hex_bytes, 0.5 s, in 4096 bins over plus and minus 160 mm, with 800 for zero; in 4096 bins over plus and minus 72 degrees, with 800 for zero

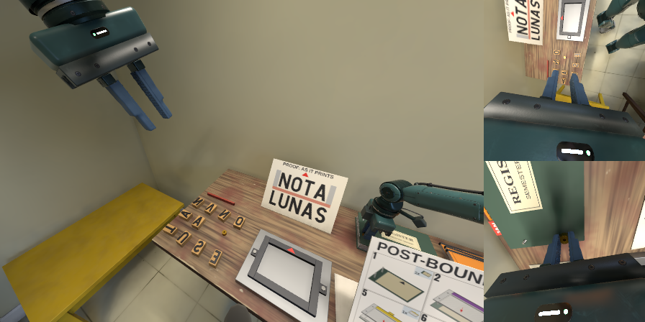R 456 539 355, 0 100 0, -40 0 -92, 16. L -139 79 258, 32 93 17, -55 33 -76, 24. Base. Camera 592, 0 54 84, 100 0 0

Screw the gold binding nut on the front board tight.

8048028047F980BE9BFFF800800800800800800C90800800800
